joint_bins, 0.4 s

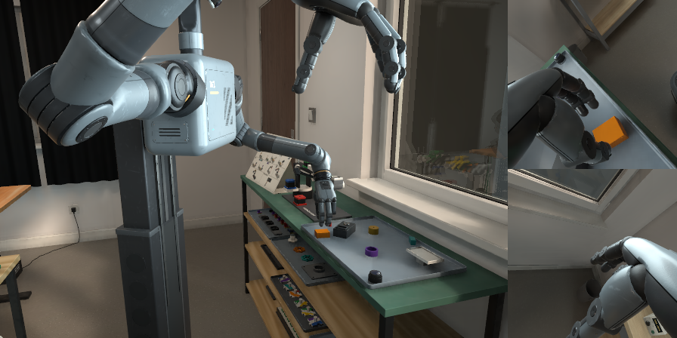R joints 0 81 40 103 -102 95 -165, 456 -441 524, 0 0 -100, 98 -18 0, 96, tips 17 -13 122, 29 106 123, 6 107 125, -18 107 121. L joints -16 53 -10 116 77 -61 -58, 380 291 69, 0 0 -100, -33 94 0, 49, tips 17 -14 123, 27 -80 125, 6 -79 124, -13 -40 66. Torso joints 806. Base. Camera 465 -928 515, -25 94 -21, 97 26 -2

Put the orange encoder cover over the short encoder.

128 128 129 128 128 128 128 255 128 128 128 128 128 128 128 128 128 128 128 128 134 120 117 110 125 135 116 129 128 128 128 128 128 128 128 128 128 128 128 128 128 128 128 128
